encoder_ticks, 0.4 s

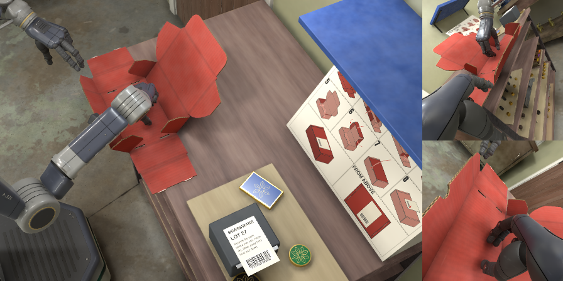R joints -6 24 -11 79 33 -74 -68, 515 -4 779, 25 -3 -97, 17 98 1, 31, tips 15 23 125, 23 68 124, 6 70 125, -10 40 66, -22 39 59. L joints 34 2 12 96 56 -102 -87, 371 266 778, 17 -27 -95, -59 74 -32, 96, tips 15 12 123, 24 -106 124, 7 -106 126, -10 -40 66, -21 -39 59. Torso joints 557. Base. Camera 320 -788 1878, 24 48 -84, 90 -44 0
1977,2324,1917,2946,2420,1210,1275,31,15,23,125,23,68,124,6,70,125,-10,40,66,-22,39,59,2430,2074,2187,3136,2683,887,1061,96,15,12,123,24,-106,124,7,-106,126,-10,-40,66,-21,-39,59,557,0,0,2048

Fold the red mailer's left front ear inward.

1977,2321,1916,2926,2417,1220,1268,32,15,23,125,24,72,126,6,70,125,-10,40,66,-21,39,59,2450,1972,2211,3122,2704,930,1000,96,15,12,124,24,-106,124,7,-106,126,-10,-41,66,-21,-39,59,556,0,0,2048
